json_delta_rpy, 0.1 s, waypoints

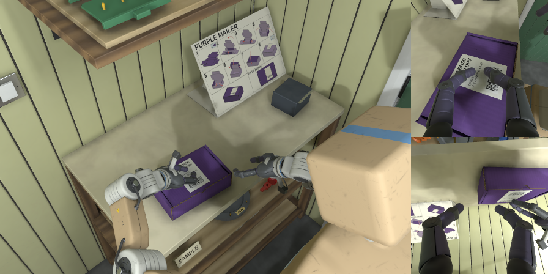R 448 -98 127, 76 15 -64, -10 99 12, 59, tips 0 -38 146, 0 37 146. L 550 49 96, 26 -74 -62, -94 -34 1, 15, tips 0 16 146, 0 -15 146. Base. Camera -74 419 1053, 55 -39 -74, -57 -82 0

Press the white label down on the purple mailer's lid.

{"right": {"position": {"x": 2.2, "y": -11.7, "z": 6.9}, "rotation": {"roll": 0.1, "pitch": -0.4, "yaw": -0.2}, "thumb": {"thumb_x": 0.0, "thumb_y": -0.2, "thumb_z": 0.0}, "index": {"index_x": 0.0, "index_y": -0.3, "index_z": 0.6}}, "left": {"position": {"x": -1.7, "y": -0.6, "z": 0.3}, "rotation": {"roll": -0.2, "pitch": -0.5, "yaw": 0.2}, "thumb": {"thumb_x": 0.0, "thumb_y": -0.1, "thumb_z": 0.0}, "index": {"index_x": 0.0, "index_y": -0.1, "index_z": -0.1}}, "base": {"forward": -0.3, "left": 0.0, "turn_left": 0.0}}
